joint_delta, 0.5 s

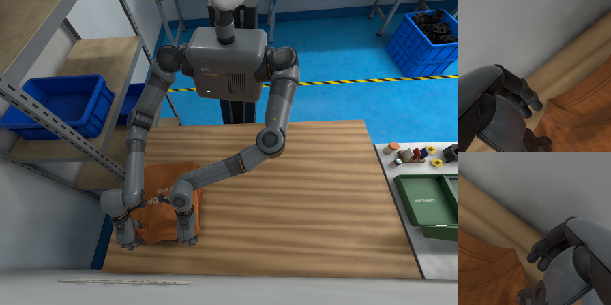R joints 42 36 -31 71 41 -65 16, 715 -265 84, -11 -2 -99, 98 15 -11, 36, tips 17 21 124, 26 73 125, 6 73 125, -15 73 121. L joints 73 16 -82 67 45 -70 85, 664 -68 83, -10 -1 -100, -98 -17 10, 36, tips 17 -21 123, 26 -73 125, 6 -73 124, -15 -73 121. Torso joints 641. Base. Camera 741 186 957, -46 -16 -87, -19 98 -8

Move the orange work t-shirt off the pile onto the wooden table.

R492487498491457506567499t500500500i500499500m500499500r500500500 L493490498476500517493499t500500500i500500500m500500500r500500500 B500500500
